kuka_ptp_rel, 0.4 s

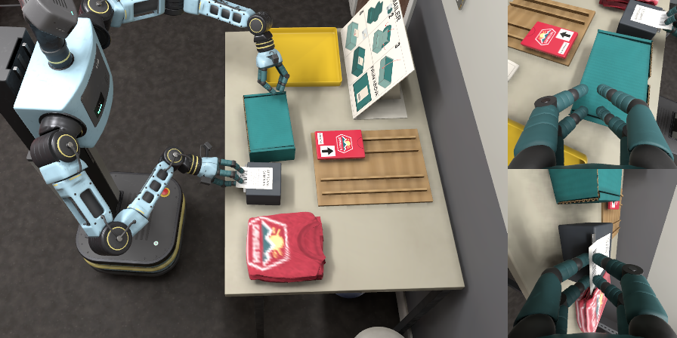R joints 33 42 -74 117 -20 -70 83, 519 -116 882, 90 2 -44, 44 1 90, 0, tips 19 -8 131, 19 7 131, -19 8 132, -19 -8 131. L joints 64 45 -66 70 102 -61 38, 621 199 933, 27 -58 -76, -91 -42 0, 11, tips 19 14 131, 19 -14 131, -19 -14 131, -19 13 131. Torso joints 710. Base. Camera 650 -882 2328, -5 48 -87, 100 7 -2

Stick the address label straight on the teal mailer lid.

R: SET_thumb({thumb_x 0.0, thumb_y 19.3, thumb_z -12.6})
R: SET_index({index_x 0.0, index_y -30.5, index_z -23.7})
R: SET_middle({middle_x 0.0, middle_y -30.2, middle_z -23.6})
R: SET_ring({ring_x 0.0, ring_y 29.0, ring_z -22.6})
L: GRIP(11.6)
